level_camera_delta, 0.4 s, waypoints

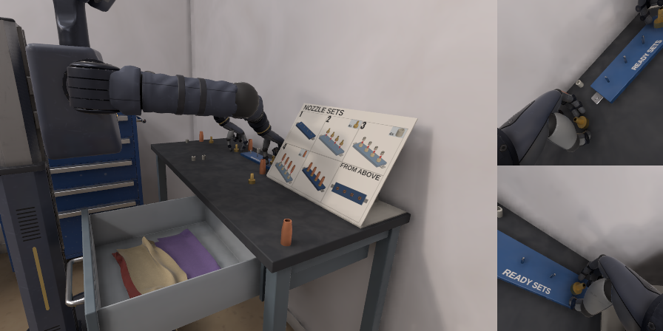R 110 319 1108, 0 100 0, 91 0 41, 23, tips 15 20 125, 15 73 125, 7 44 74, -10 41 65, -22 39 59. L -50 332 1345, 0 100 0, -96 0 -26, 36, tips 15 -21 124, 23 -72 125, 6 -72 125, -10 -40 66, -21 -39 60. Base. Camera 1147, 1 30 96, 100 -3 0

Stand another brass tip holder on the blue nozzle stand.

R500490500500500500501t500499500i500500500m500500501r500499502l500500500 L499500500499499500490t500495500i500505500m500505500r500500500l500500500 B500500500
